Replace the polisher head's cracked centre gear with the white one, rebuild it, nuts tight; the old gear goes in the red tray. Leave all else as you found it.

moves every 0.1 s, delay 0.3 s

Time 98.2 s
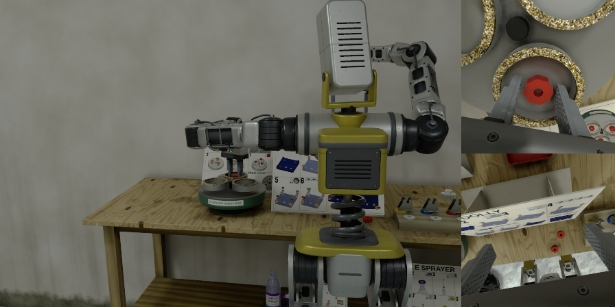C512 R612551677500600500598500483110e650500616 L501616694500600500427500568040e470560628

L500500500500555500500
L500501500500555500500
L500500500500555500500e500497501
L500500500500555500500
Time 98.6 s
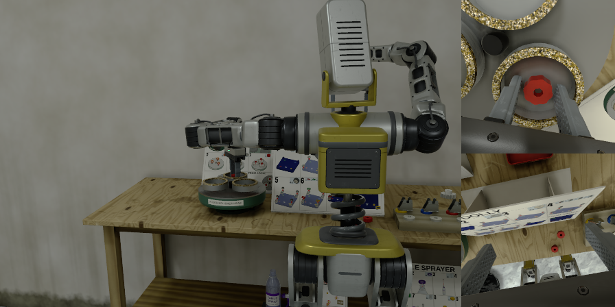C512 R612551677500600500598500483110e650499616 L501616694500600500473500596040e470559628

L500499500500555500500
L500500500500555500500
L500500500500555500500
L500500500500555501500e500498500
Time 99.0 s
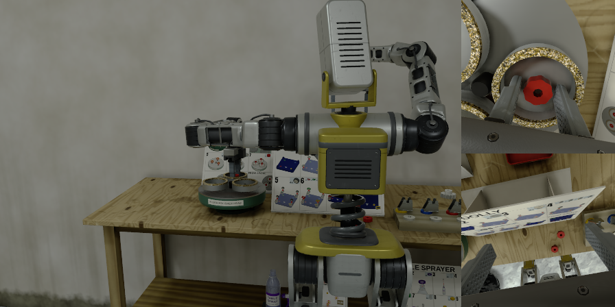C512 R612551677500600500598500483110e650500616 L501616694500600500553500585040e470559628

L500500500500555501500
L500500500500555500500
L500501500500555500500
L500500500500555500500e500496501
